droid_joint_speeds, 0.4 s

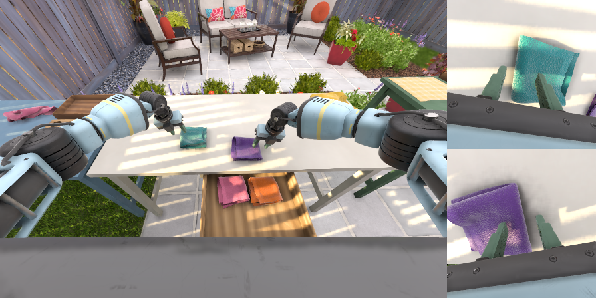R joints 104 27 -110 67 -83 53 38, 616 -173 817, 14 19 -97, 3 -98 -19, 48. L joints 94 25 -85 52 -99 61 32, 686 216 840, 27 -17 -95, 5 -98 19, 50. Torso joints 452. Base. Head 0 52. Camera 162 0 1360, 62 0 -78, 0 -100 0

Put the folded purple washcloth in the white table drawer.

[-0.07, -0.04, 0.00, -0.08, -0.01, -0.04, -0.04, 0.56, 0.00, 0.00, 0.00, 0.00, 0.00, 0.00, 0.00, 0.55, 0.000, 0.000, 0.000, 0.000, 0.00, 0.00]
